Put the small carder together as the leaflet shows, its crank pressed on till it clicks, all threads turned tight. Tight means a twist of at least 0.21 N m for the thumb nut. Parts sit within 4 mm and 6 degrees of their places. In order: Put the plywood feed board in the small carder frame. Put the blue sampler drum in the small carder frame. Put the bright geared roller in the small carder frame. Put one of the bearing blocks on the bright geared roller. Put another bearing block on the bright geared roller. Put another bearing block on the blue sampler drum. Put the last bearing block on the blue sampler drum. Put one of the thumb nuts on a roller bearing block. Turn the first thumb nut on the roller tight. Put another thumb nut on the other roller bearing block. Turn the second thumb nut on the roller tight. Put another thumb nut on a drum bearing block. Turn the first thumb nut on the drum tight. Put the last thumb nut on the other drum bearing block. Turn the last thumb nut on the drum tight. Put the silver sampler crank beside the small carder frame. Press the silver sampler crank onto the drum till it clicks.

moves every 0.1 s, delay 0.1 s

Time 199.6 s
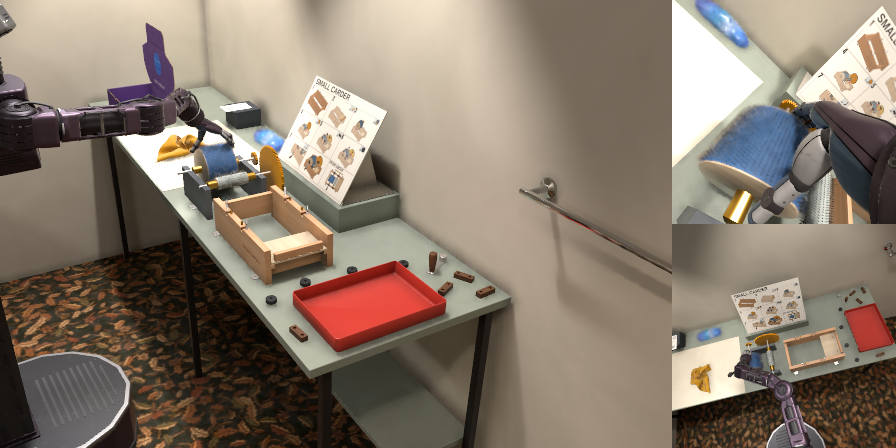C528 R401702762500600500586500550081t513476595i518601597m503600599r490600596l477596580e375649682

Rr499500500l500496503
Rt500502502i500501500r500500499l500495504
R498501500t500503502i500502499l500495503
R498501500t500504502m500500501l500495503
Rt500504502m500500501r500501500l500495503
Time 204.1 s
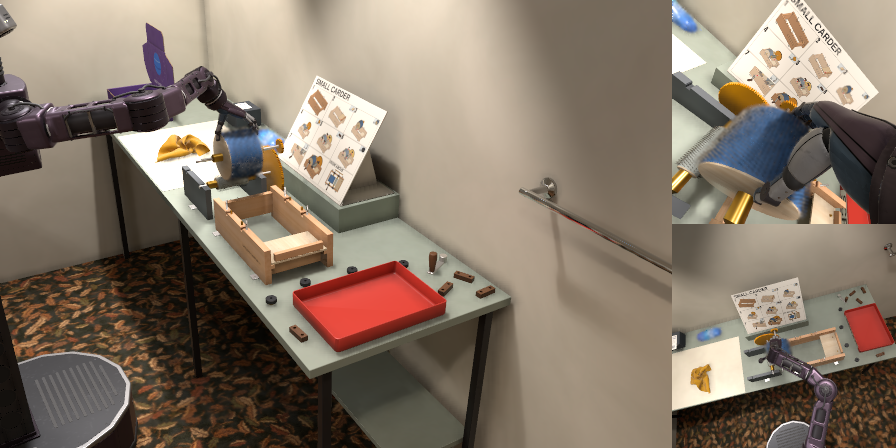C528 R430675711500600500586500551081t512490602i518599598m504598600r490599597l477593582e387632633

R529524448
R524530458
R518532469500499499500
R509526484
R502516494
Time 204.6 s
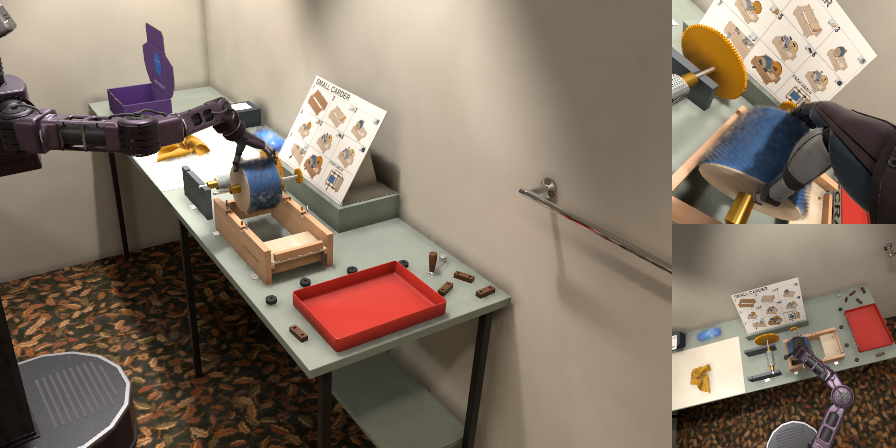C528 R443690690500600500586500551081t512490602i518599598m504598600r490599597l476593582e386641621

R498505500t500529502i499488504m500489502r500494502
hold
hold
hold
R498496500
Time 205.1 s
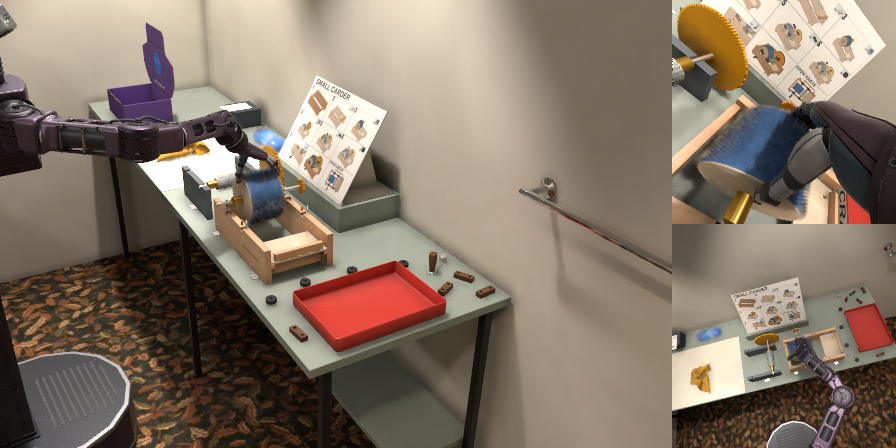C528 R444694689500600500586500551081t513490602i518599598m503598600r490598597l476593582e386642621

hold
R497495500
hold
hold
hold
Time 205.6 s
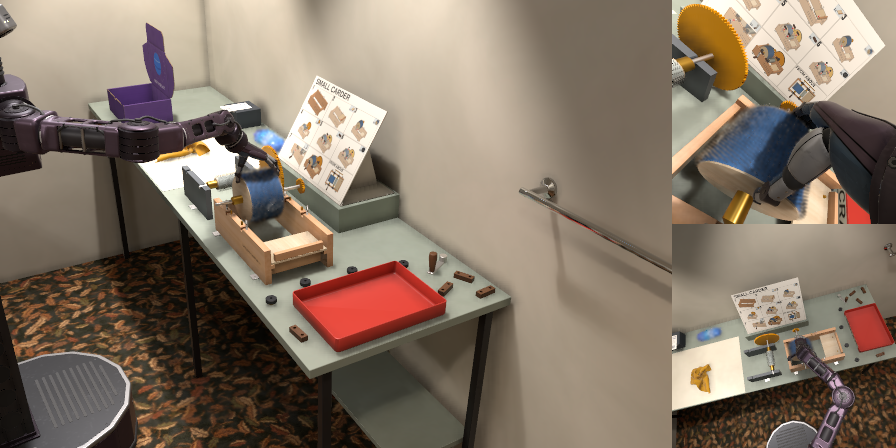C528 R444694689500600500586500551081t513490602i518599598m503598600r490598597l476593582e386642621

R498498501500500499500
R498501501500500498500
R498506501
R498509500
R498509500e500502501
R498507500t498529502i500489504e501502502
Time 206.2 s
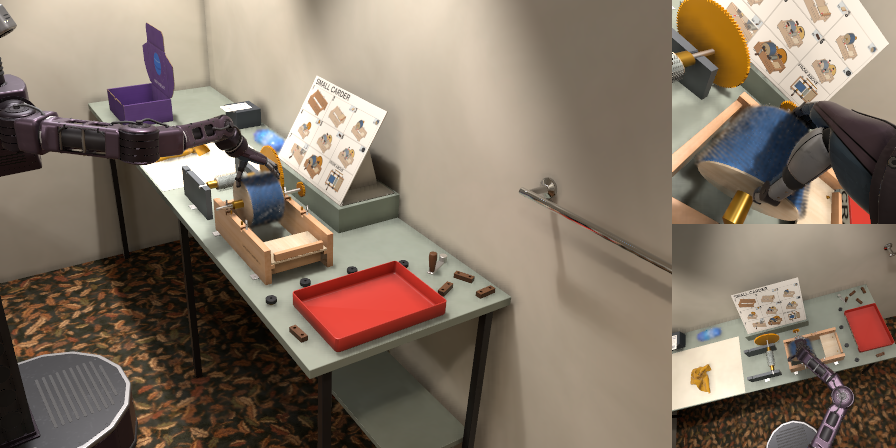C528 R444698689501600500586499551081t513490602i518599598m503598600r490598597l476593582e386644621

R497506500e501502502
R497506500500500499500e500504500
R498502501e500503500
R498502500e500502500
Re500501500
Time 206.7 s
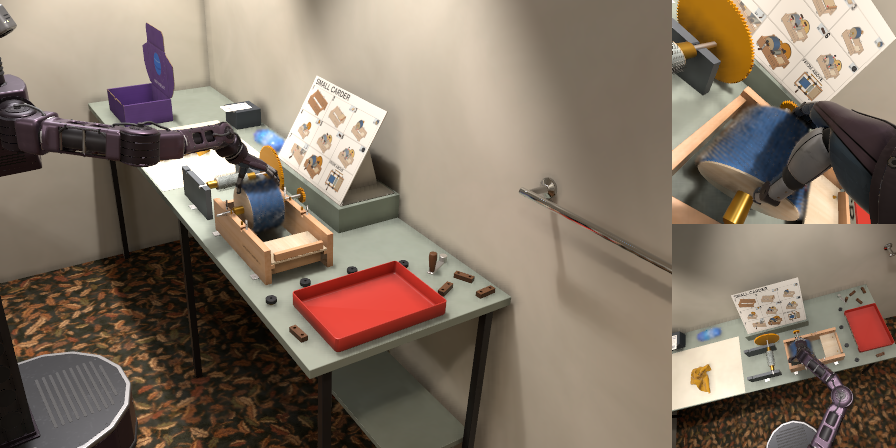C528 R444702689502600500586498551081t513490602i518599598m503598600r490598597l476593582e386645621

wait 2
Rt497529502r501494503
hold
R498499501t498514502i500495502m500494501r500497501
Rt501500500i500500501m500499500r500500499
Rt500498499i500502499m500502499r500502498l500502498
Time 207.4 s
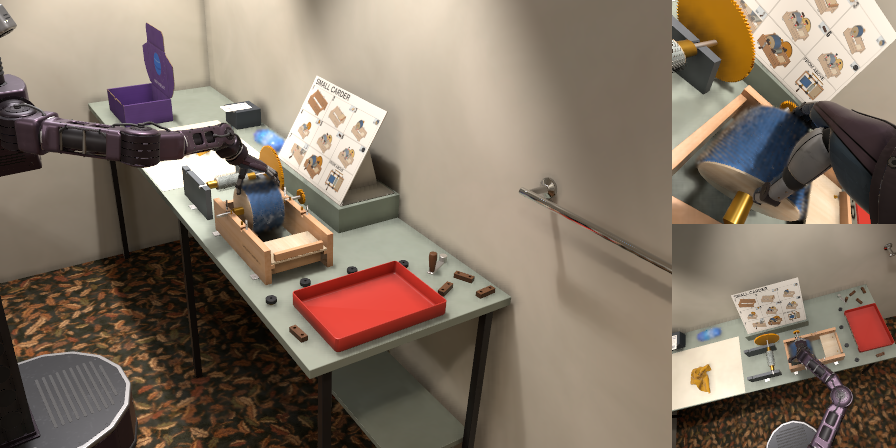C528 R444703690502600500586498551081t513490602i518600597m503598600r490599597l476593582e386645622

Rt499496498i500504497m500504497r500504497l500504497
Rt501491495i500507493m500507494r500510493l499510491
Rt500483489i500508493m500511491l498511488
Rt499484490r500508494
Rt499490492i500503498
